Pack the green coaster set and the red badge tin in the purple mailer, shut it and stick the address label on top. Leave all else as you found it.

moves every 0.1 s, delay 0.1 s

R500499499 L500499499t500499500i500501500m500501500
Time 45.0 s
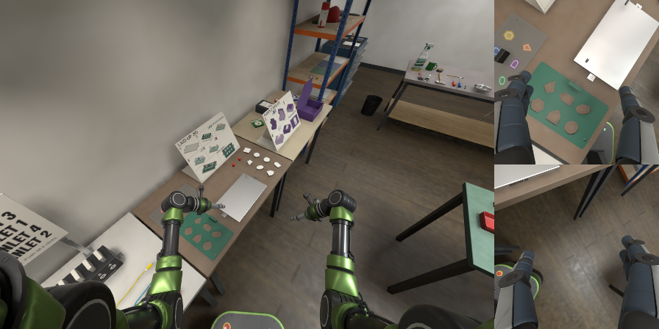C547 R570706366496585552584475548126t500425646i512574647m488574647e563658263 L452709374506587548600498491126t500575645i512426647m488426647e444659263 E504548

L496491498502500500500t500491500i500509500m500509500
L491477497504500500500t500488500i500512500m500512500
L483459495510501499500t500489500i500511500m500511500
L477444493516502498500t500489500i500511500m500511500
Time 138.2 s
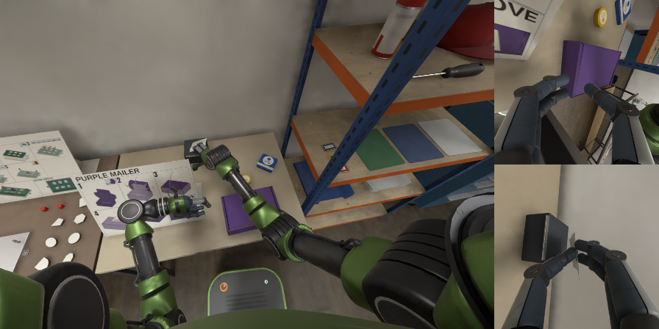C556 R446675391437531571480405524000t500493644i512506646m488507646e529648286 L459678322560577522573436524022t500520645i512481647m488481646e452657228 E494556

R564491449497500503500
R562492445497500504500
R560494442497500504500 L506501502500499500500
R559495440497499504500 L516502506500497500500
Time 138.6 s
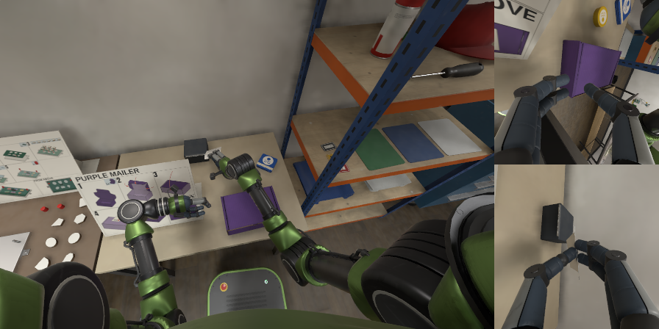C556 R465673377436532570483405527000t500493644i512506646m488507646e543656271 L459677322560577522573436523022t500520645i512481647m488481646e451657229 E494556

R558497439496500504500 L530504510500493500500
R557498438496500504500 L543505515500488500500
R556500437496500504500 L551505518501485500500
R555501437496500504500 L553506519501483500500
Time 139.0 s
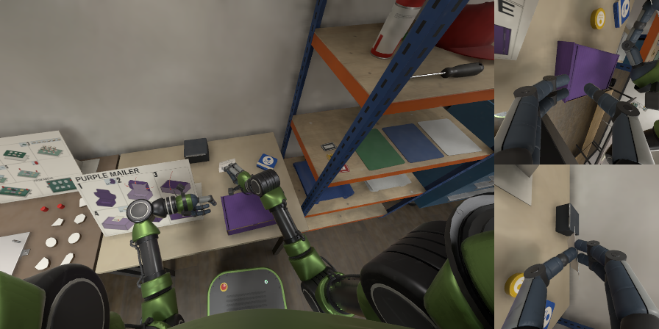C556 R483672359435532569487406531000t500493644i512506646m488507646e556658251 L466679325559577525572436528022t500520645i512481647m488481646e451656225 E494556

R553503438496500503500 L550505518501484500500
R551505439497500503500 L543505515501487500500
R546506444498500502500 L533503511501491500500
R539506451
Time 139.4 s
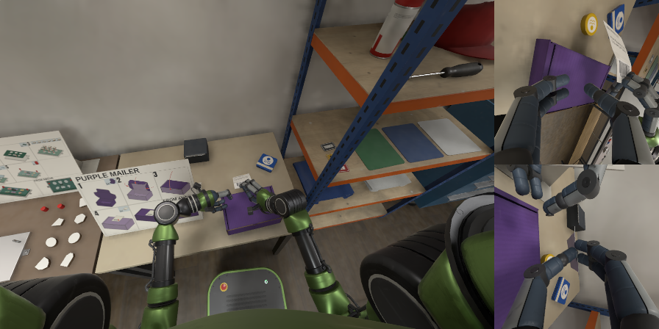C556 R500672340434533567490407535000t500493644i512506646m488507646e563654229 L481681331554577534567436539022t500520645i512481647m488481646e446655220 E494556

R529505464499500501500t500506498m500494498
R517503478 L503500501
hold
hold
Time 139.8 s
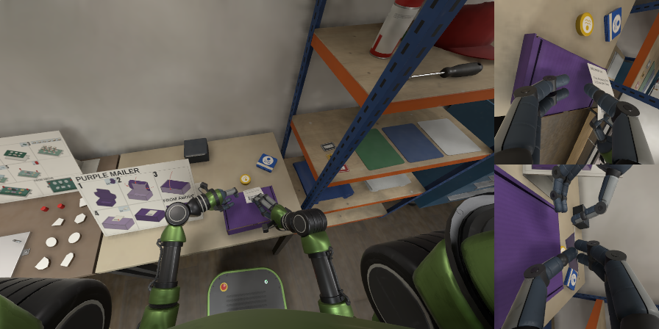C556 R510674327433532567491407536000t500493645i512506646m488506646e562648212 L486681333552577537565436541022t500520645i512481647m488481646e444655219 E494556

hold
hold
hold
hold
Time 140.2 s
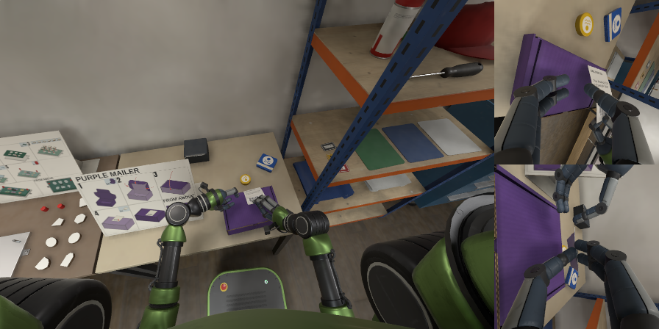C556 R511674326433532567491407536000t500493645i512506646m488506646e562647211 L486681333552577537565436541022t500520645i512481647m488481646e444655219 E494556

R501508497498500500500
R503516495496500499500
R504521492492499498500
R503522491488499497500 L502500501
R503521491485500496500 L510502510
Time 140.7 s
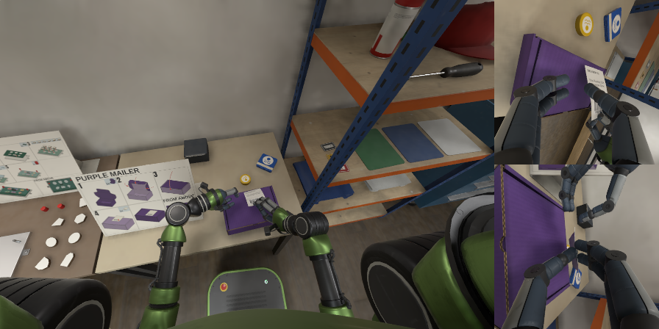C556 R512678325433535566491409539000t500493645i512506646m488506646e561647211 L486681333552577537565436541022t500520645i512481647m488481646e444655219 E494556

R502521491482500496500 L521505519
R502520492481500495500 L532508522
R501518495481500496500 L540510519
R501515497483500496500 L543513514
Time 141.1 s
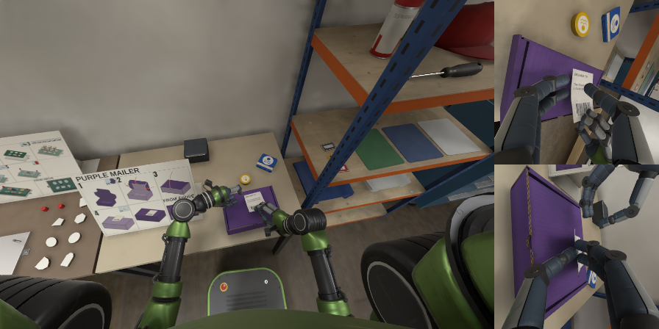C556 R513685323435548558487417554000t500493645i512506646m488506646e561649215 L491682338552577537565436541022t500520645i512481647m488481646e443656224 E494556

R500512498485500496500 L543516511
R500509498489500497500 L537517508
R500506499492500498500 L530516506
L520513504
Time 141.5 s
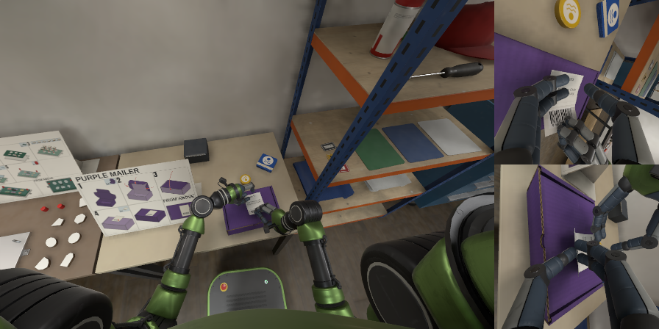C556 R513689321437560549484428567000t500493645i512506646m488506646e560652221 L504687342552577537565436541022t500520645i512481647m488481646e441657230 E494556

L512511502
L506509500
R500500499 L503507498
L502504495
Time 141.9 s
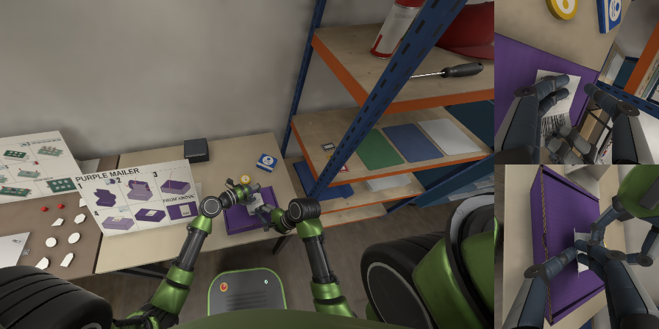C556 R513690321438563547483431570000t500493645i512505646m488506646e560653223 L509691343552577537565436541021t500520645i512481647m488481646e441657233 E494556

L502503491
L503502488i500498501m500497501
Rm500494496 L503501485i500497501
L503501485i500496501m500495501
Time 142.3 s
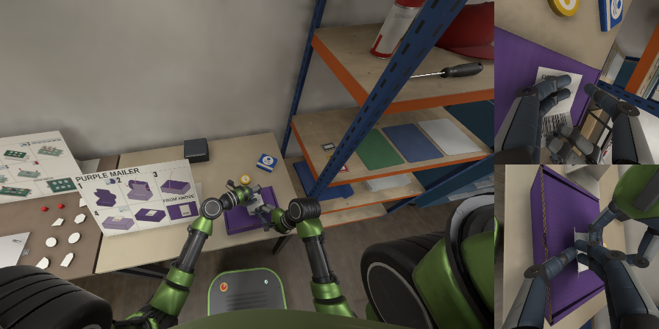C556 R513691322438563547483431570000t500493645i512506646m488506646e560653223 L510692341552577538565436541019t500520645i512484646m488484646e441657232 E494556

L503502486m500495502
L502504490i500495501m500494502
L501505494
L500506496i500495502m500493502
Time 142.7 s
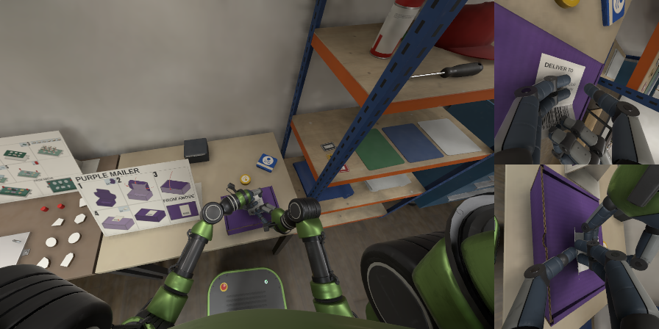C556 R513691322438563547483431570000t500493645i512506647m488506645e560653223 L511692338552577538565436541020t500520645i512483646m488484646e440657229 E494556

L500505497
Li500494502m500491502
Li500493502m500490503
hold
Li500492503m500489503
Rt500505498i500495498m500496498 Li500491503m500488503
Rt500502499i500498499m500499499 Lm500487503
Rt500499500i500501500m500501500 Li500490503
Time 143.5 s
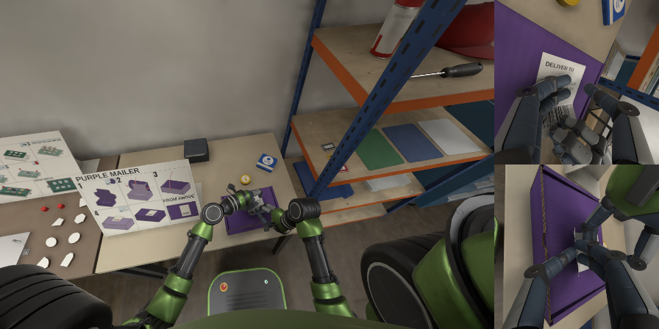C556 R513691322438563547483431570000t500493645i512506647m488506645e560653223 L510692338552577538565436541019t500520645i512483646m488484646e439657229 E494556

Rt500498500i500502500m500502500 Lm500486504
Rt500496500i500503500m500503500 Li500490503
Rt500495500i500505500m500505500 L500506497499500500500i500489503m500486504
Rt500493500i500507500m500505501 Lm500485503
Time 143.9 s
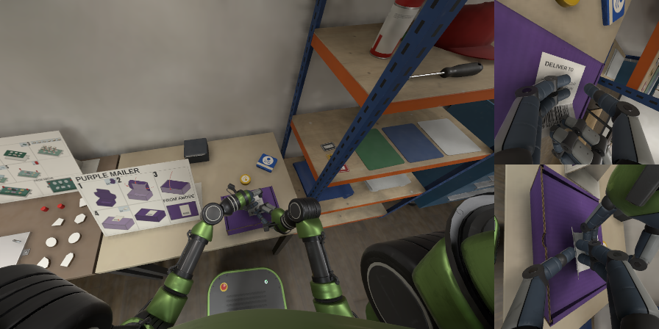C556 R513690322438563547483431570002t500490645i512508647m488509645e560653224 L511692338552576538565436541020t500520645i512483646m488484646e439657229 E494556

Rt500493500i500506500m500504501 L500506497
Rt500494501m500503501 Li500489502m500484503
Rt500496501 Li500488502
hold
